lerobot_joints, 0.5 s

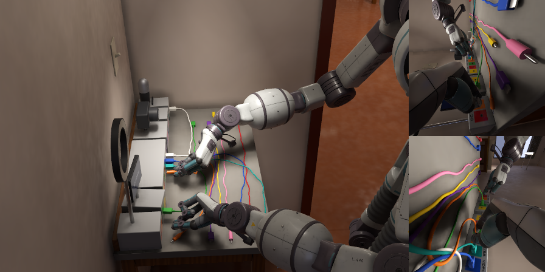R joints 30 22 -39 86 75 -31 -115, 721 30 41, 82 26 -52, -24 97 10, 0, tips 21 44 153, 25 69 156, 8 55 93. L joints 16 50 -37 103 3 -11 -21, 660 277 47, 84 20 -50, -29 95 -11, 0, tips 20 -44 153, 27 -60 154, 9 -54 85. Torso joints 563. Base. Camera 327 1274 1084, 19 -80 -57, -98 -21 -4
{"right_j1.pos": 30.0, "right_j2.pos": 22.0, "right_j3.pos": -39.1, "right_j4.pos": 86.4, "right_j5.pos": 75.3, "right_j6.pos": -31.3, "right_j7.pos": -114.6, "right_grip.pos": 0, "right_thumb_x.pos": 21.3, "right_thumb_y.pos": 44.2, "right_thumb_z.pos": 153.5, "right_index_x.pos": 24.5, "right_index_y.pos": 68.7, "right_index_z.pos": 155.8, "right_middle_x.pos": 8.1, "right_middle_y.pos": 54.8, "right_middle_z.pos": 92.9, "left_j1.pos": 15.9, "left_j2.pos": 50.2, "left_j3.pos": -37.0, "left_j4.pos": 102.7, "left_j5.pos": 2.6, "left_j6.pos": -11.0, "left_j7.pos": -21.1, "left_grip.pos": 0, "left_thumb_x.pos": 19.7, "left_thumb_y.pos": -44.3, "left_thumb_z.pos": 152.5, "left_index_x.pos": 27.1, "left_index_y.pos": -60.2, "left_index_z.pos": 153.8, "left_middle_x.pos": 9.0, "left_middle_y.pos": -54.3, "left_middle_z.pos": 84.7, "t1.pos": 563.0, "forward.pos": 0.0, "left.pos": 0.0, "turn_left.pos": 0.0}

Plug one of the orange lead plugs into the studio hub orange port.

{"right_j1.pos": 30.9, "right_j2.pos": 21.5, "right_j3.pos": -39.2, "right_j4.pos": 85.5, "right_j5.pos": 74.3, "right_j6.pos": -32.0, "right_j7.pos": -112.6, "right_grip.pos": 0, "right_thumb_x.pos": 22.4, "right_thumb_y.pos": 59.4, "right_thumb_z.pos": 148.4, "right_index_x.pos": 27.5, "right_index_y.pos": 51.2, "right_index_z.pos": 149.4, "right_middle_x.pos": 8.1, "right_middle_y.pos": 53.8, "right_middle_z.pos": 88.9, "left_j1.pos": 16.1, "left_j2.pos": 50.1, "left_j3.pos": -37.1, "left_j4.pos": 102.5, "left_j5.pos": 2.6, "left_j6.pos": -11.0, "left_j7.pos": -21.1, "left_grip.pos": 0, "left_thumb_x.pos": 20.6, "left_thumb_y.pos": -47.0, "left_thumb_z.pos": 151.8, "left_index_x.pos": 26.3, "left_index_y.pos": -63.5, "left_index_z.pos": 154.9, "left_middle_x.pos": 9.0, "left_middle_y.pos": -55.1, "left_middle_z.pos": 84.2, "t1.pos": 563.1, "forward.pos": 0.0, "left.pos": 0.0, "turn_left.pos": 0.0}
